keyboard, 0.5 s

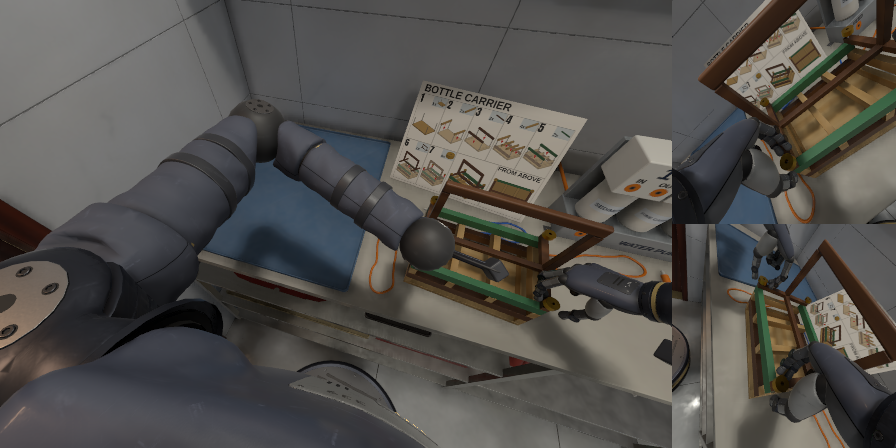R 431 508 163, 1 100 -1, -53 1 85, 31, tips 16 24 124, 24 70 125, 6 69 125, -10 40 66, -22 39 59. L 187 506 269, 1 100 -1, -44 0 -90, 31, tips 15 -24 125, 24 -70 126, 6 -69 125, -10 -40 66, -21 -39 60. Base. Head 25 55. Camera 643, 0 82 57, 100 0 0

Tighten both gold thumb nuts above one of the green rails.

R> a1 r1 w1 q22 x1 L> q22
